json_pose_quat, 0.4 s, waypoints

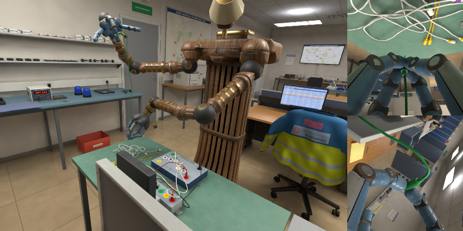R 668 -298 767, 24 89 -39, 39 28 88, 4, tips 0 -10 162, 129 0 171, 0 13 163, -115 0 177. L 605 -287 147, 53 -24 -81, -22 89 -40, 5, tips 0 11 177, 12 0 179, 1 -14 178, -13 1 178. Base. Camera 1219 665 661, -70 -65 -30, -69 72 5
{"right": {"position": [0.668, -0.298, 0.767], "rotation": [0.014, -0.237, -0.799, -0.553], "gripper": 0.004, "thumb": [0.000, -0.010, 0.162], "index": [0.129, 0.000, 0.171], "middle": [0.000, 0.013, 0.163], "ring": [-0.115, 0.000, 0.177]}, "left": {"position": [0.605, -0.287, 0.147], "rotation": [0.256, -0.162, 0.938, -0.171], "gripper": 0.005, "thumb": [0.000, 0.011, 0.177], "index": [0.012, 0.000, 0.179], "middle": [0.001, -0.014, 0.178], "ring": [-0.013, 0.001, 0.178]}, "base": [0.000, 0.000, 0.000]}

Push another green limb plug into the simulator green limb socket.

{"right": {"gripper": 0.000, "thumb": [0.001, 0.005, 0.149], "middle": [-0.002, -0.011, 0.143], "ring": [-0.116, 0.000, 0.177]}, "left": {"position": [0.605, -0.286, 0.147], "rotation": [0.254, -0.161, 0.937, -0.178], "gripper": 0.000, "thumb": [0.000, -0.011, 0.162], "index": [-0.023, 0.000, 0.152], "middle": [0.000, 0.020, 0.153], "ring": [0.021, 0.000, 0.153]}}
